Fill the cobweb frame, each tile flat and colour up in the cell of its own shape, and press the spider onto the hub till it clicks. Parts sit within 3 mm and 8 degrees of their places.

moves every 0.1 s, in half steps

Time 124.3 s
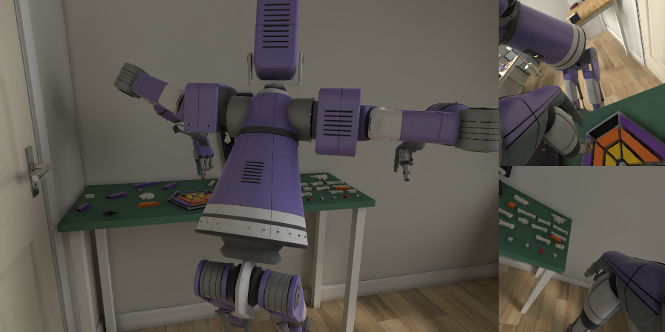C514 R633574535500600500512500599072t515488623i515606624m506544574r490540566e626521436 L453583562497600507454493588012t515472625i515434626m506457574r490460566e401497540

L512496503501494494500
L524492504502490486500e495498491
L538488508504484477500e496496489
L548480515504476471500e497498488
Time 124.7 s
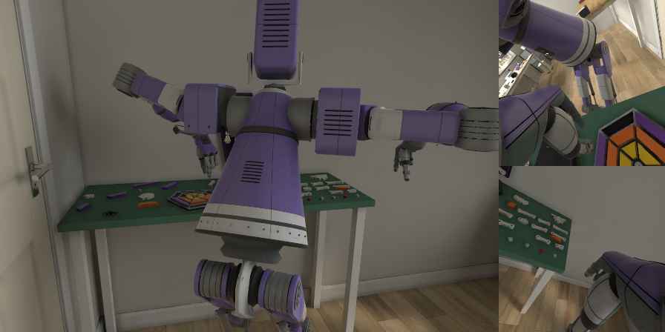C514 R633574535500600500512500599072t515488623i515606624m506544574r490540566e626521436 L460581564509599509445497583012t515472625i515434626m506457574r490460566e401497538

L557472524507470466500e493500481
L563464535509464460500e492500479
L564454547511458457500e491502476
L562442563512448453500e489506471
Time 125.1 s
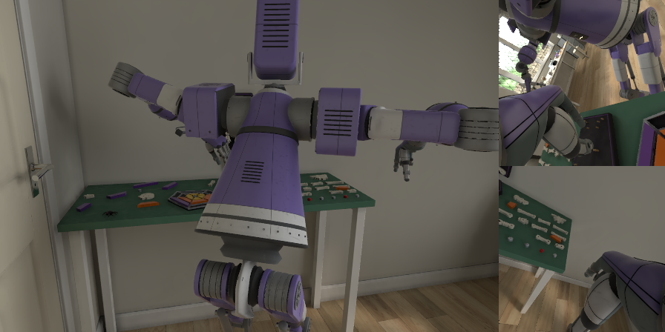C514 R633574535500600500512500599072t515488623i515606624m506544574r490540566e626521436 L474572573533592522425511565012t515472625i515434626m506457574r490460566e399497534

L549434575512442453500e486508467
L535430588512436455500e484512467
L514428596511430457500e485516465
L491430603507424459500e486518463
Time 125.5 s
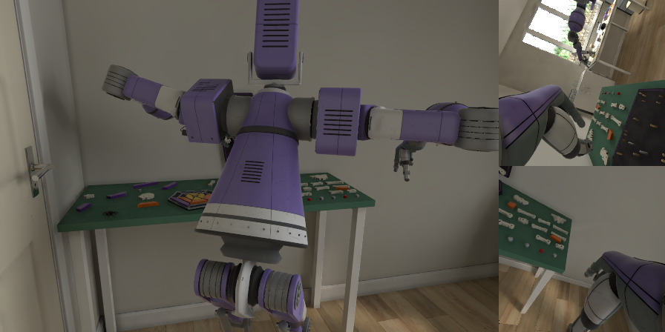C514 R633574535500600500512500599072t515488623i515606624m506544574r490540566e626521436 L480557593543576548410535525012t515472625i515434626m506457574r490460566e396499527

L467440602501420463500e487520466
L447458592494422469500e484528467
L430476578486424474500e487530470
L421496563478426477500
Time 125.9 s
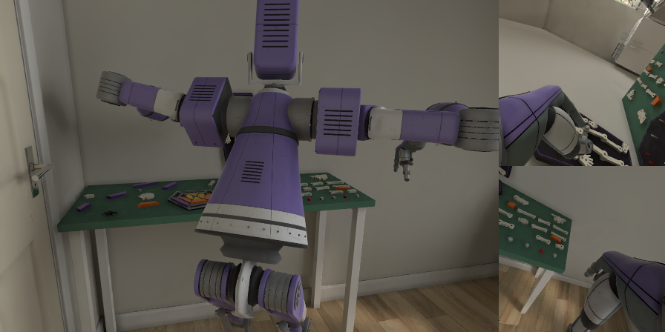C514 R633574535500600500512500599072t515488623i515606624m506544574r490540566e626521436 L467549612526573563420553471012t515472625i515434626m506457574r490460566e394503520

L421518539469432482500e491534476
L428534518463440485500e492532479
L435548499457450489500e493534481
L440554482454458495500e492536479
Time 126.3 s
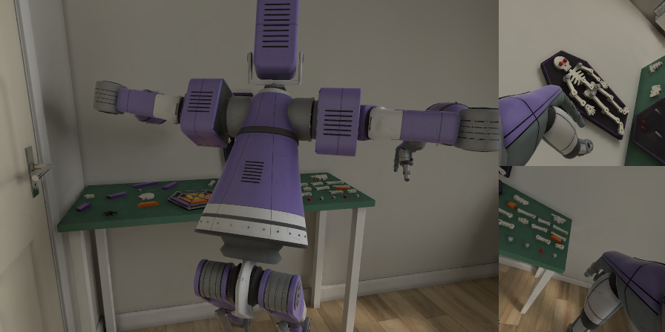C514 R633574535500600500512500599072t515488623i515606624m506544574r490540566e626521436 L451557614511587547446545429012t515472625i515434626m506457574r490460566e392510515

L448554465455470502500e496530480
L456550456457478507500e496526480
L464546449460486511500e496526480
L474538446465494509500e497524481
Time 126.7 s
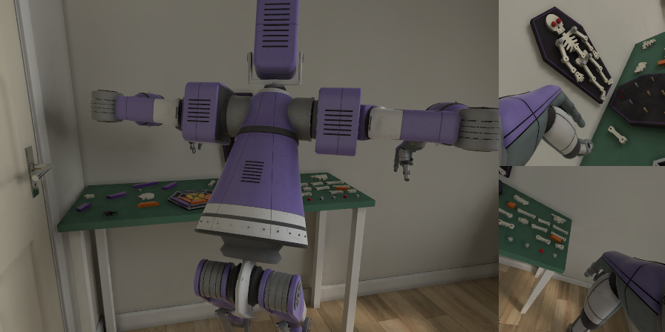C514 R633574535500600500512500599072t515488623i515606624m506544574r490540566e626521436 L443567605503597524456522413012t515472625i515434626m506457574r490460566e391516511

L484530449469500506500e499520487
L491524456472502503500e499516493
L496518465477504503500e499514497
L498510475484502502500e498510495
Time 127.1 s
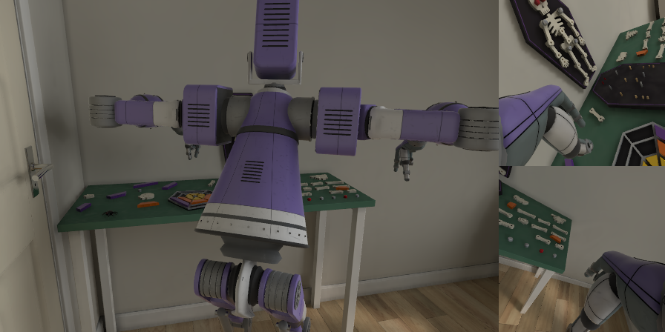C514 R633574535500600500512500599072t515488623i515606624m506544574r490540566e626521436 L440573594500600502455502411012t515472625i515434626m506457574r490460566e390520508

L499506487
hold
hold
L500500500500502500500i500501500
L497502497500508500500t501501500i500499500
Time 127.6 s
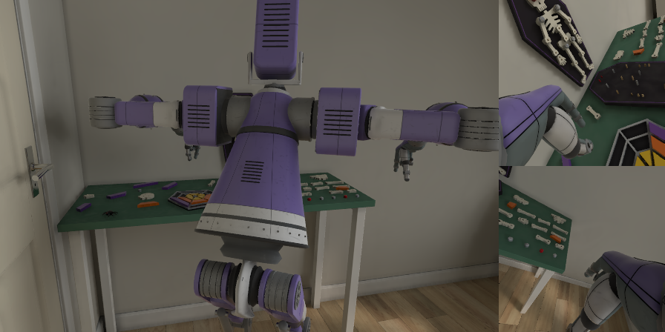C514 R633574535500600500512500599072t515488623i515606624m506544574r490540566e626521436 L440573593500600500454500411012t515472625i515434626m506457574r490460566e390521508

L491506491500516500500
L480516480500536500500t500501500
L470526469498556499500e500506480
L462532463500568500500e501516487
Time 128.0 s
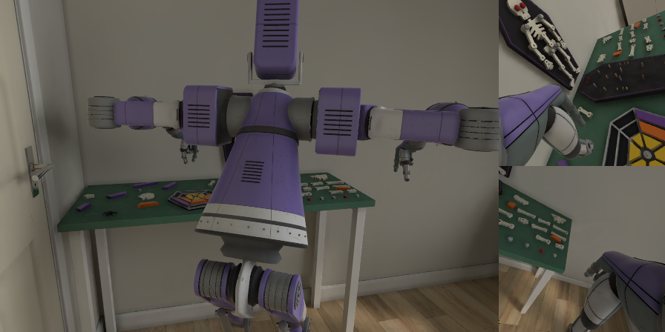C514 R633574535500600500512500599072t515488623i515606624m506544574r490540566e626521436 L438576590500600500438500421014t515473625i515433626m506456574r490460566e391521505

L459534460500576500500e500518496
L458534457500580500500e499518506
L458534457500582500500e500514520
L460536458500580500500
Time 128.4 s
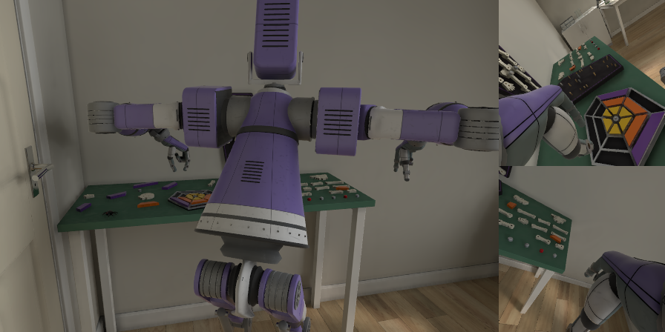C514 R633574535500600500512500599072t515488623i515606624m506544574r490540566e626521436 L428584580500600500404500472014t515473625i515433626m506456574r490460566e391524505

L458536457499582502500
L458534457499582502500
L456536456499582502500
L456536456499580502500
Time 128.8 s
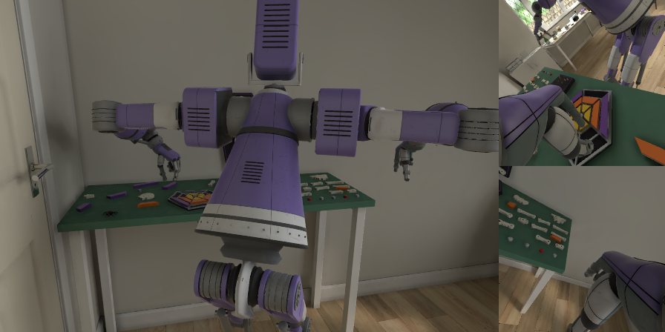C514 R633574535500600500512500599072t515488623i515606624m506544574r490540566e626521436 L419591570501600500405500530014t515473625i515433626m506456574r490460566e391524512

L456536456499580502500
L458536457499580502500e501502522
L459534460499578502500e500504515
L464528464499570502500e500500509
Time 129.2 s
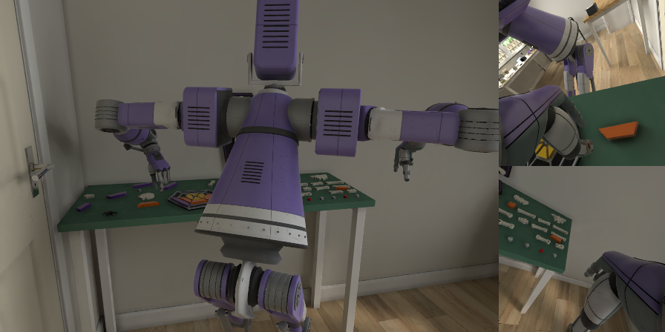C514 R633574535500600500512500599072t515488623i515606624m506544574r490540566e626521436 L412598562501600500431500572014t515473625i515433626m506456574r490460566e391524516

L470522469499558502500e499500502
L480516480501538503500e501498498
L491510491501518503500
L496504498
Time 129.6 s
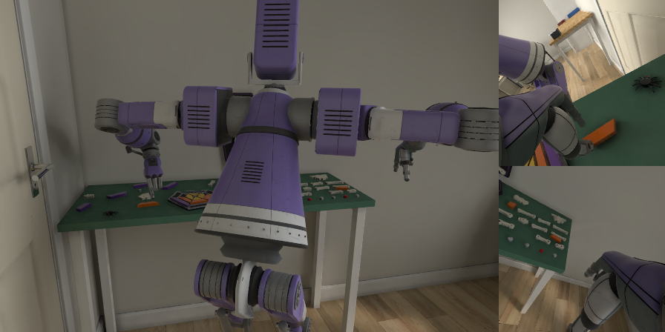C514 R633574535500600500512500599072t515488623i515606624m506544574r490540566e626521436 L406602556500600500462500592014t515473625i515433626m506456574r490460566e391524516

hold
L500500500500500500500
hold
L498502499
L489508495
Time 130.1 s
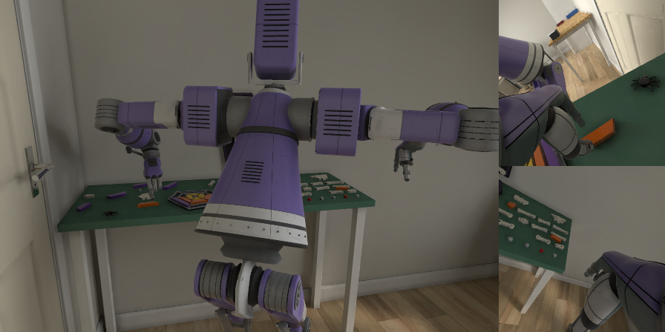C514 R633574535500600500512500599072t515488623i515606624m506544574r490540566e626521436 L406603556500600500462500593014t515473625i515433626m506456574r490460566e391524517

L482516492
L484522493
L489526495
L494526499500498500500
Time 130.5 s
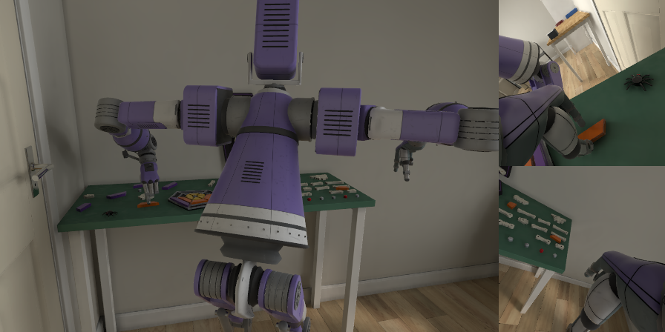C514 R633574535500600500512500599072t515488623i515606624m506544574r490540566e626521436 L402608555500600500462500593014t515473625i515433626m506456574r490460566e391524517

L496522498t500496500i500504500
L500514500t500494500i500506500
Lt500494500i500507500
Lt500499499i500503499
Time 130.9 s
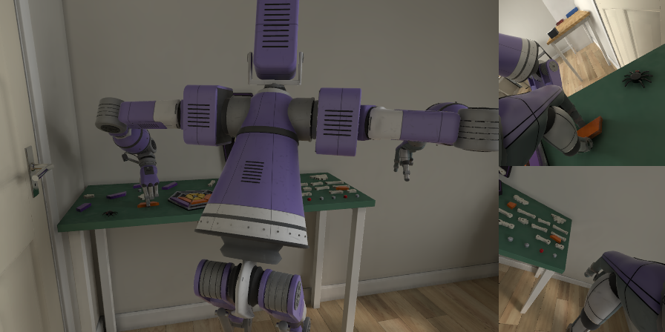C514 R633574535500600500512500599072t515488623i515606624m506544574r490540566e626521436 L402610555500600500462500592008t515470625i515437626m506456574r490460566e391524519

L500502500t500494498i501507498m500500499r500500499
Lt501488496i502512496m500500497r500500497
L500500500t501484495i502515495
L500492500m500500497r500500497
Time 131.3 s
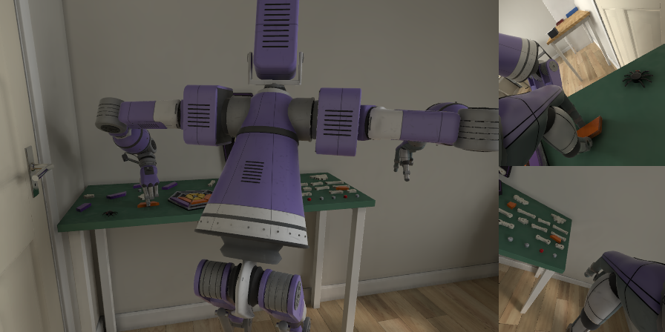C514 R633574535500600500512500599072t515488623i515606624m506544574r490540566e626521436 L402610555500600500462500592007t515469624i515438626m506456572r490460564e391524518

L500482500m500500497r500500497
L500470500m500500497r500500497
L499464502m500500497r500500497
L500476500
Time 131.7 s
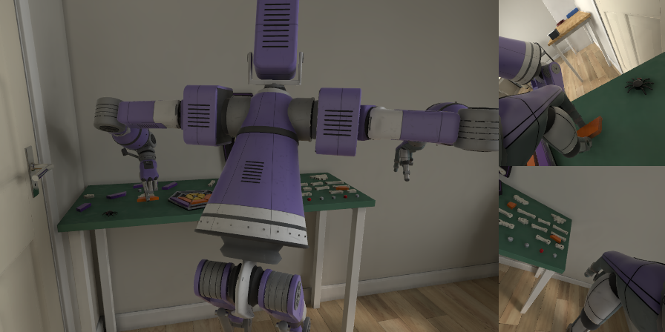C514 R633574535500600500512500599072t515488623i515606624m506544574r490540566e626521436 L402604555500600500462500592007t515469624i515438626m506456568r490460560e391523516

L500492500t502486496m500500497r500499497
hold
Lm500500497
L500498500m500500497r500499499
